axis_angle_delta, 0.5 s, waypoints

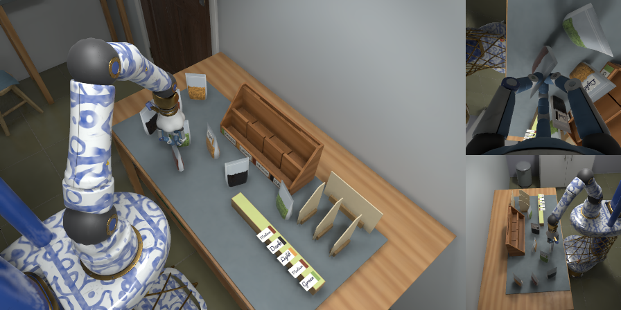R 418 219 156, 1 1 -100, 95 -31 0, 0, tips 0 -9 146, 5 4 146, -6 4 146. Base. Camera 47 -488 1078, 41 46 -79, 74 -67 0

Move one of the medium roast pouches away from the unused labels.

position: 0.0 0.0 -2.0; rotation: 0.41 -0.50 0.76 1.9; thumb: 0.0 1.1 -0.6; index: -1.2 -0.9 -0.9; middle: 1.3 -0.8 -0.9
base: 0.0 0.0 0.0
